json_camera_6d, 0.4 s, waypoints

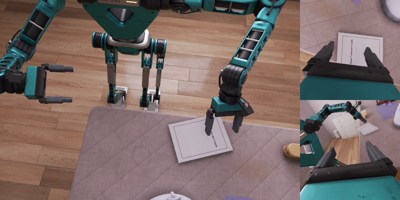R -264 -51 729, 97 2 25, 5 97 -25, 94. L 256 105 798, -2 87 50, -99 6 -15, 94. Camera 1717, 1 -40 -91
{"right": {"position": [-0.264, -0.051, 0.729], "rotation": [0.248, -0.256, -0.934, 0.050, 0.967, -0.252], "gripper": 0.094}, "left": {"position": [0.256, 0.105, 0.798], "rotation": [0.160, 0.498, -0.852, -0.987, 0.061, -0.150], "gripper": 0.094}}

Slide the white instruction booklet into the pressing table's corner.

{"right": {"position": [-0.264, -0.051, 0.729], "rotation": [0.247, -0.256, -0.934, 0.050, 0.967, -0.251], "gripper": 0.094}, "left": {"position": [0.257, 0.117, 0.814], "rotation": [0.175, 0.519, -0.837, -0.984, 0.119, -0.133], "gripper": 0.094}}
